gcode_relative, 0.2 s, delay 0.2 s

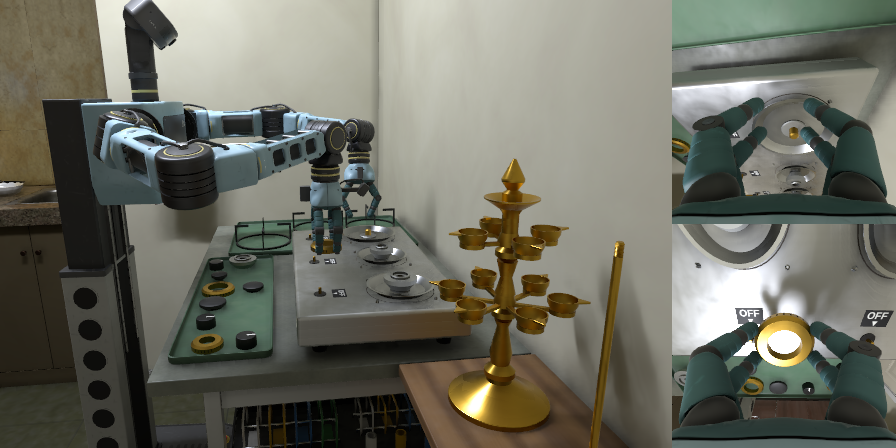R 476 -247 1003, -1 1 -100, 7 -100 -1, 52, tips 19 -34 131, 19 35 131, -19 35 131, -19 -34 131. L 578 63 992, -1 -19 -98, 100 -4 0, 40, tips 19 28 131, 19 -28 131, -19 -28 131, -19 28 131. Base. Camera 450 -1253 1302, 5 97 -25, 100 -5 -2

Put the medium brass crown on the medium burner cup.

T1 G91 G1 X37.7 Y-34.4 Z3.8 A-0.2 B-0.2 C-0.5 S37.6
T2 G91 G1 X0.0 Y0.0 Z0.0 A0.0 B0.0 C0.0 S40.8
